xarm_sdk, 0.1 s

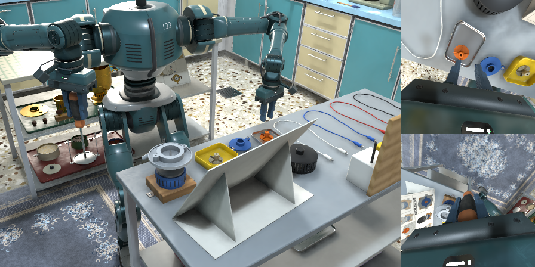R 470 -309 324, 0 1 -100, -68 -73 0, 29. L 331 376 109, 0 -2 -100, 33 -94 2, 33. Base. Camera 1437 -393 822, -78 35 -51, 40 92 2
right.set_servo_cartesian([470.4, -308.9, 324.3, -179.8, 0.3, -43.2])
right.set_gripper_position(223)
left.set_servo_cartesian([331.3, 376.1, 108.6, 178.9, 0.1, 19.5])
left.set_gripper_position(259)
base.move(0.0, 0.0, 0.0)

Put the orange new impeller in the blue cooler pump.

right.set_servo_cartesian([470.6, -309.0, 324.5, -179.8, 0.2, -43.2])
right.set_gripper_position(0)
left.set_servo_cartesian([328.5, 386.2, 95.8, 179.2, 0.2, 19.5])
base.move(-0.1, 0.1, 0.0)
